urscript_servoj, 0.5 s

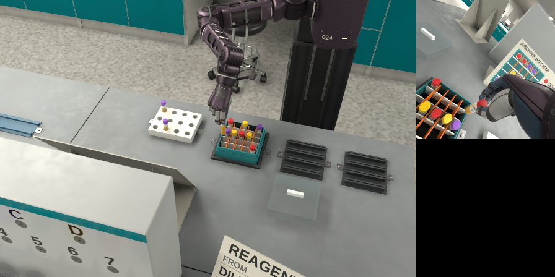R joints 70 75 -66 104 60 -69 46, 512 -377 145, 0 0 -100, 96 -26 0, 10, tips 13 28 105, 20 51 105, 5 51 106, -8 35 47, -18 35 43. Torso joints 666. Base. Camera 1581 -300 1158, -69 -8 -72, -11 99 -1
servoj([1.2168, 1.3141, -1.1526, 1.8108, 1.0494, -1.1977, 0.8056])
rq_move(222)
set_thumb([0.013, 0.028, 0.105])
set_index([0.020, 0.051, 0.105])
set_middle([0.005, 0.051, 0.106])
set_ring([-0.008, 0.035, 0.047])
set_little([-0.018, 0.035, 0.043])
set_torso([0.666])
set_base([0.000, 0.000, 0.0000])

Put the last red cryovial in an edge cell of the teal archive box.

servoj([1.2045, 1.1085, -1.1622, 1.7954, 0.9465, -1.2499, 0.8784])
rq_move(255)
set_thumb([0.014, 0.040, 0.101])
set_index([0.019, 0.045, 0.103])
set_middle([0.005, 0.043, 0.102])
